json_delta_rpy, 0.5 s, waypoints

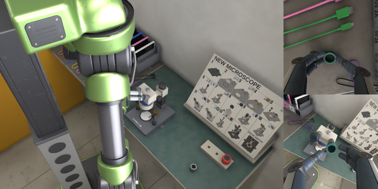R 255 8 1022, 71 18 -68, 59 -67 45, 39, tips 0 -28 145, 12 27 147, -12 27 146. L 306 472 742, 0 -1 -100, 99 -14 0, 26, tips 0 21 145, 12 -22 146, -12 -23 146. Base. Camera -59 -692 1991, 28 56 -78, 89 -45 0

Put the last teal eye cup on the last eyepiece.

{"right": {"position": {"x": 0.1, "y": 0.1, "z": -0.1}, "thumb": {"thumb_x": 0.0, "thumb_y": 0.1, "thumb_z": 0.0}, "index": {"index_x": 0.0, "index_y": -0.1, "index_z": 0.1}, "middle": {"middle_x": 0.0, "middle_y": -0.4, "middle_z": -0.1}}, "left": {"position": {"x": 0.2, "y": 0.2, "z": -0.2}, "grip": 0.07, "thumb": {"thumb_x": 0.0, "thumb_y": -14.6, "thumb_z": -5.2}, "index": {"index_x": 0.0, "index_y": 9.7, "index_z": -2.4}, "middle": {"middle_x": 0.0, "middle_y": 10.5, "middle_z": -3.1}}, "base": {"forward": 0.1, "left": 0.1, "turn_left": 0.0}}
